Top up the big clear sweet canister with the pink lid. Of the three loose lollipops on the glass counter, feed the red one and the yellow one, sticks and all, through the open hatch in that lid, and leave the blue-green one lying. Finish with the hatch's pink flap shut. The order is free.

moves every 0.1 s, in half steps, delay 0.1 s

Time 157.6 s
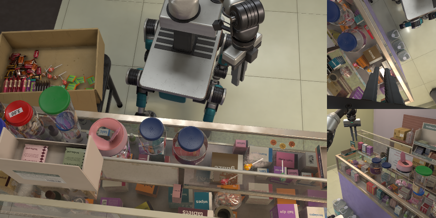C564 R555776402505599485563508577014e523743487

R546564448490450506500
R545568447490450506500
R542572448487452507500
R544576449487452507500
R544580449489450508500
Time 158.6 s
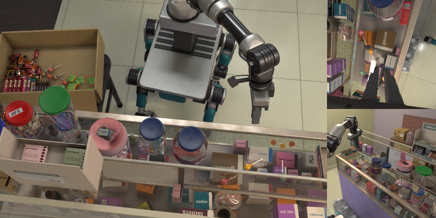C564 R573808381508597475498525597014e528755476

R535610448487452511500
R533616447487452511500
R529616450490456510500
R524608456491460509500
R516590466492468507500
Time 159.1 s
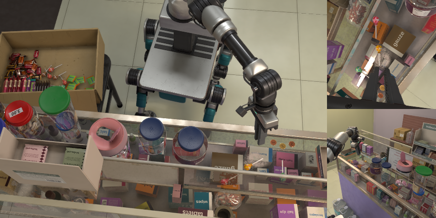C564 R579831371509595471466530589014e531765469

R510570473493476505500
R506544485495486504500
R503524490
R502510496
hold
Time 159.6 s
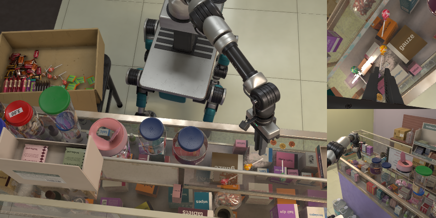C564 R581840368509595469455532584014e531770467

hold
hold
R500510496
R503524490
R506542485
R508554481
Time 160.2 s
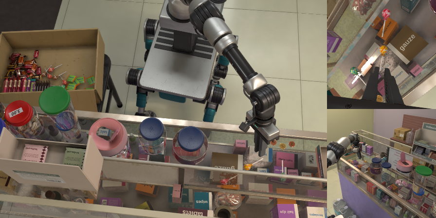C564 R581843366509595469456532584014e532772466

R508556481
R507550483
R505536487
R503526490
hold
